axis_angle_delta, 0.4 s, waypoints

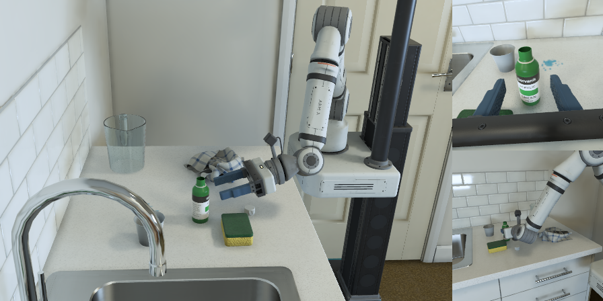R 458 492 87, 96 14 -25, 14 -99 -1, 62. Camera 555 1566 681, -9 -91 -42, -100 8 4

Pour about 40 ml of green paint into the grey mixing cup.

position: 4.2 0.6 -0.8; gripper: 5.3
